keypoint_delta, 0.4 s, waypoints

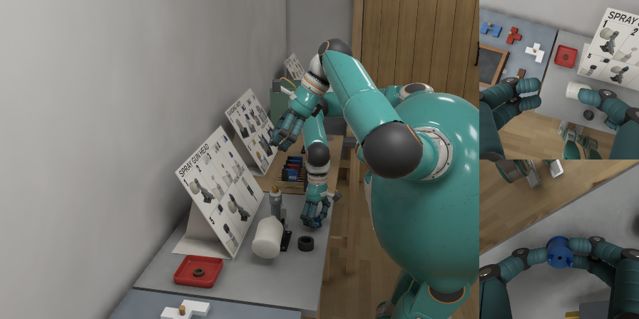R 207 727 1253, -1 100 0, -65 0 -76, 21, tips 0 -20 129, 12 18 131, -12 18 131. L 61 351 975, -57 82 3, 3 -1 100, 42, tips 0 31 129, 12 -29 130, -12 -29 130. Base. Camera 739, -2 37 93, 100 5 0

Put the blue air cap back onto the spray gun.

R495446499488500489512500510t500516491i500485492m500485492 L500500500500500495500500504t500501500i500501500m500500500 B500500500
